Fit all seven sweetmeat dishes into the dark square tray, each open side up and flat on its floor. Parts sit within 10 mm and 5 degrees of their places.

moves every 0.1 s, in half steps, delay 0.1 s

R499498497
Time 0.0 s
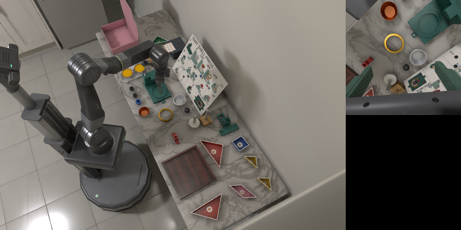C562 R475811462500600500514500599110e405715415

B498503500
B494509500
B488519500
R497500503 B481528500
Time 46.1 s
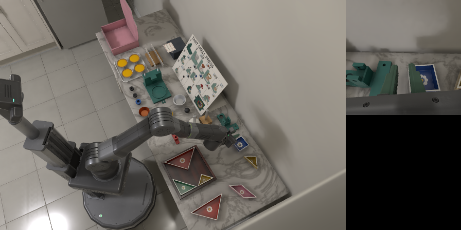C562 R582862408568558545555501416018e483756375

R505548497
R501524498501500498500
hold
hold
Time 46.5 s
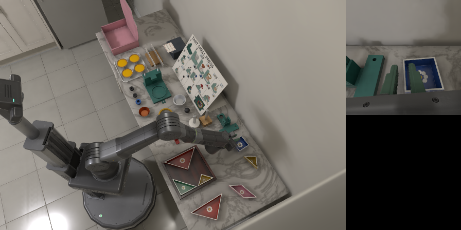C562 R584871408569557544554500416018e487761374

hold
R505512504
R512524508
R510530507
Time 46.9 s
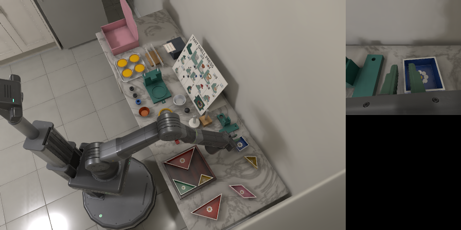C562 R585873408569557545554500416018e487762374

R504524501
R501516498
R498508499
R498504499
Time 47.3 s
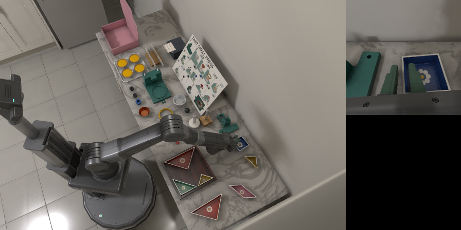C562 R586878409569557545554500416018e490767375

hold
hold
R498496499500500500482
hold
hold
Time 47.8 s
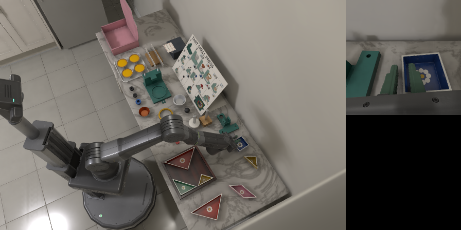C562 R586878409569557544554500416018e490768375

hold
hold
hold
R496496499
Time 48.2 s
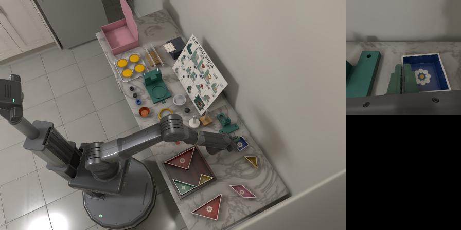C562 R586878409569557544554500416004e490767375

R495472496
R490444493499496502500
R467426477495490503500
R443426461491482503500
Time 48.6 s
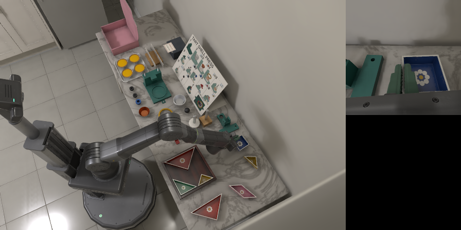C562 R583869407567559546557499418004e486759374

R425442445489476503500
R413466437488472505500
R409486431490470505500
R407496430491470503500
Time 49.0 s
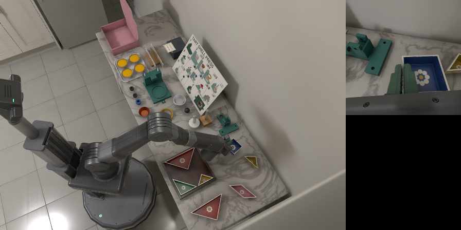C562 R568861396557564552570496429004e478749368

R405500430493470502500
R404498432497470503500
R406500432499472502500
R406500432500474500500
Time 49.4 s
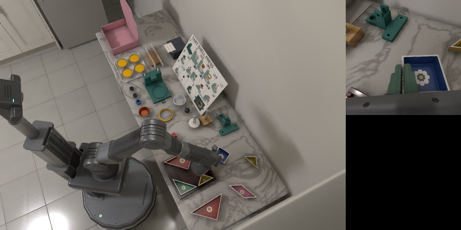C562 R549860382544567560583495445004e472742357

R406500432503476499500
R406498432505476497500
R407498430507478498500
R408498433509480497500
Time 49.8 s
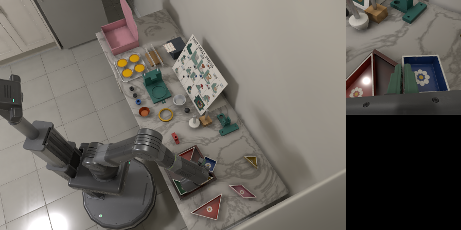C562 R527860365532565569592495462004e467739342

R415504437512484495500
R425514445512488495500
R445526462508492496500
R467532477505494497500
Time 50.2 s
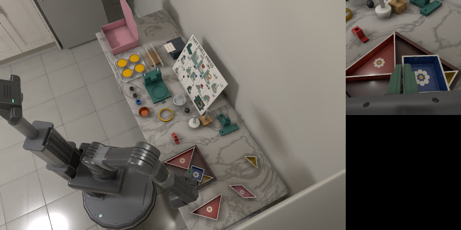C562 R512862354528559576595495469004e465740332

R484522491
hold
hold
hold
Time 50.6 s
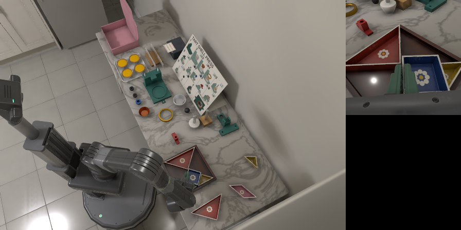C562 R509866353526557578596495471004e467744327

hold
hold
R499498502
hold
R499498502
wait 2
R499502502499500497500
R499506504499500496500
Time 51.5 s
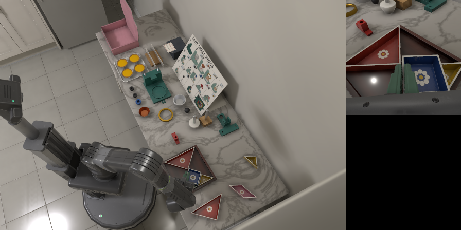C562 R510866353527557578596494471004e467744328

R499510504
R499512502
R500518500
R497524501
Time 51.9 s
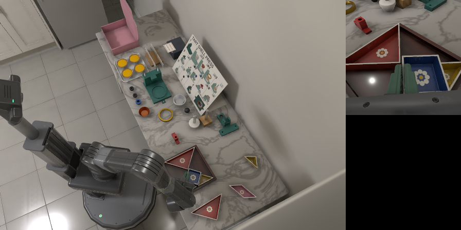C562 R510870353527557577596493471004e469747327

R497524501
R498520499
R501514498
R501510496
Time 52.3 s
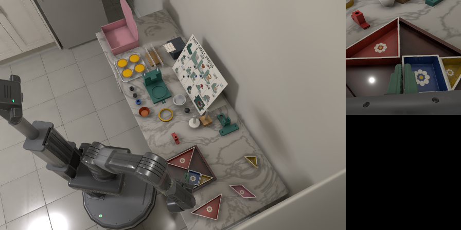C562 R510874353527557577596493471004e472750325

hold
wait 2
R498498499500500500514
hold
hold
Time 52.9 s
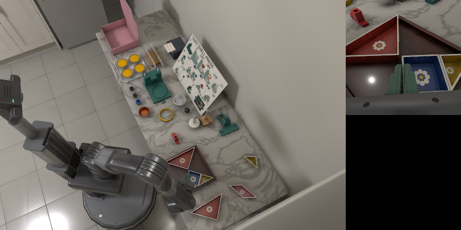C562 R510875352527557577596493471004e473751324

R499500502
hold
hold
hold
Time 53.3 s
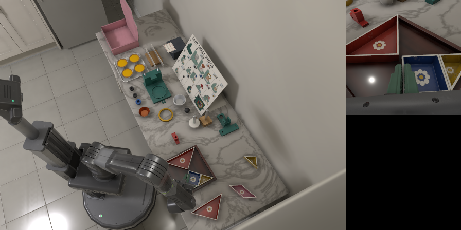C562 R510875352527557577596493471012e473751324

hold
R497498501
hold
R500484500
R504460495500504500500
R512450481499512502500
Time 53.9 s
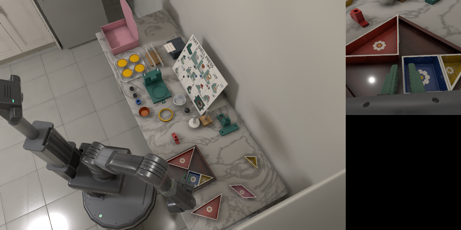C562 R510874352527557577596493471018e472750325

R524460457497526503500
R535478442497534503500
R539490437499538504500
R541498437499538504500
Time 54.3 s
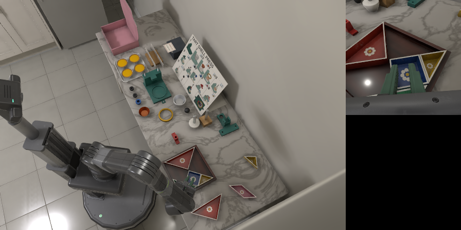C562 R515866344539559571590494456018e465744324

R539498437499538504500
R540498435501538503500
R540498433501538503500
R538502434501536503500
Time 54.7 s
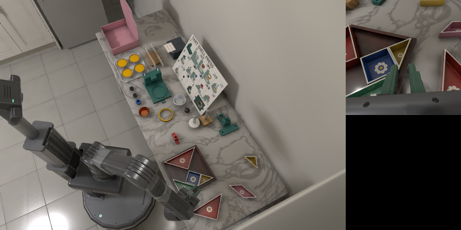C562 R525866328557560556572497430018e462744319

R534508439501534503500
R529516448502530501500
R522526465502520501500
R513524479500512500500
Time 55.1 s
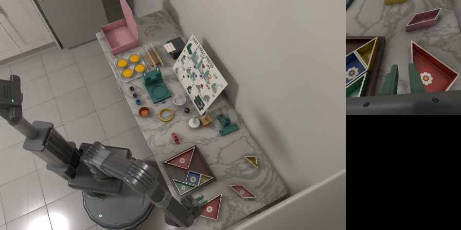C562 R532869316567560543554500416018e463747315

R504512493
R498500499500502500500
R497498501
hold
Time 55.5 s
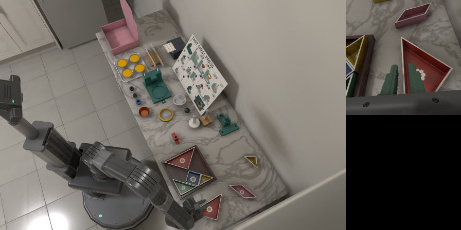C562 R534871314569560541551500414018e464749314

R505506506
R511516512
R513526512
R508528509
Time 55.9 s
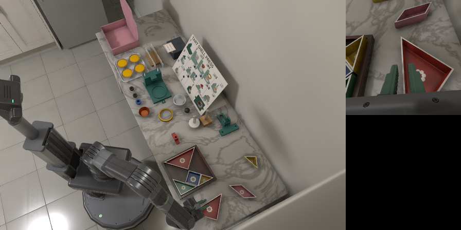C562 R535873315569560541551500414018e466750314

R503520505
R499514502
R499506502
hold
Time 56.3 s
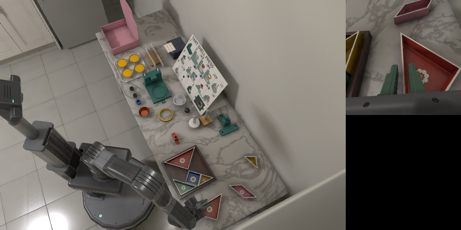C562 R536878316569560541551500414018e469754313

hold
R497498501500500500482
hold
hold
hold
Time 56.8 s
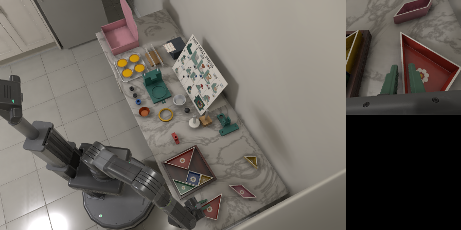C562 R536878316569560541551500414006e469754313

hold
hold
R499484504
R499458504500502500500
R498438514499510504500
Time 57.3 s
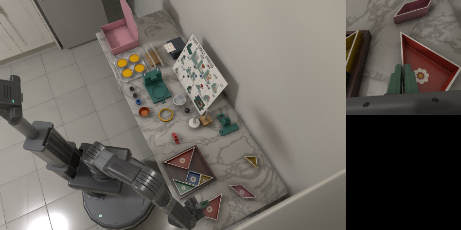C562 R536877316569560541551500414004e468754313

R500434527499524510500
R501444538498534512500
R499460542498536512500
R499474544497536510500
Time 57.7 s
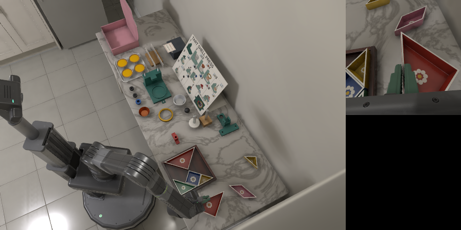C562 R536864322571566527533503406004e460738328

R501480544495538509500
R500486546495538509500
R497492549495536509500
R497496549495536509500
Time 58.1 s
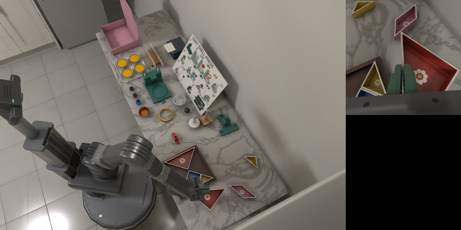C562 R537861330570571508509502400004e458733338

R497496549493538508500
R496498551492538504500
R496498551491538501500
R498496552490538497500
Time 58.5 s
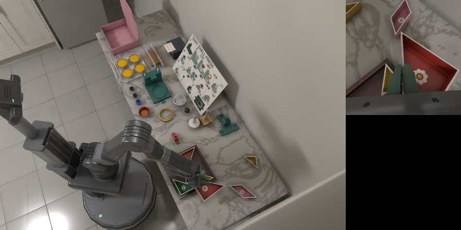C562 R536861340565574485481497402004e459731353

R497496549490538497500
R497496547491536495500
R496496545493536496500
R496496545493538496500
